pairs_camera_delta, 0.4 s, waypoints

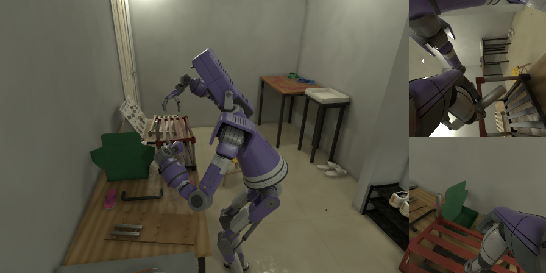R -216 -178 1723, 6 99 15, -98 8 -17, 71, tips 15 4 125, 21 90 125, 4 90 125, -12 90 121. L -180 79 1496, -34 7 94, -84 43 -33, 14, tips 16 -32 125, 20 -62 125, 4 -61 125, -13 -60 121. Base. Camera 955, -1 -90 -43

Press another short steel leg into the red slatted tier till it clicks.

R: position x=+0 y=+0 z=+0 thumb thumb_x=+0 thumb_y=-1 thumb_z=+0 middle middle_x=+0 middle_y=+1 middle_z=+0 ring ring_x=+0 ring_y=+0 ring_z=+0 | L: position x=+77 y=-117 z=+64 rotation rx=+16.8 ry=+5.3 rz=+19.9 grip=-14 thumb thumb_x=+0 thumb_y=-27 thumb_z=-11 index index_x=+0 index_y=+16 index_z=-6 middle middle_x=+0 middle_y=+8 middle_z=-3 ring ring_x=+1 ring_y=+4 ring_z=-1 | base forward=+0 left=+0 turn_left=+0.0
